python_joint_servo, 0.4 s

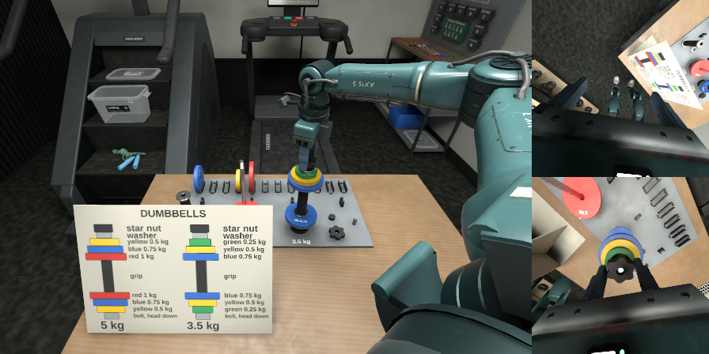R joints 107 67 -116 81 -82 80 -13, 481 -463 269, 0 0 -100, 43 -90 0, 48. L joints 126 23 -115 62 123 -97 34, 547 180 496, 0 0 -100, 0 -100 0, 110. Torso joints 498. Base. Head -36 39. Camera 99 -51 657, 63 -46 -63, -59 -81 0
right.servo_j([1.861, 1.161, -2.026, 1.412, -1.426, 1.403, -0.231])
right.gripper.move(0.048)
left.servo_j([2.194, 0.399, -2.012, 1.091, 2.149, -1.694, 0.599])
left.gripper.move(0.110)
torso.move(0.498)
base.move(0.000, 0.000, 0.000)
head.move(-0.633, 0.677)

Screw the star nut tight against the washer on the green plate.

right.servo_j([1.864, 1.156, -2.035, 1.414, -1.428, 1.405, 0.768])
right.gripper.move(0.038)
left.servo_j([2.193, 0.401, -2.012, 1.094, 2.148, -1.692, 0.600])
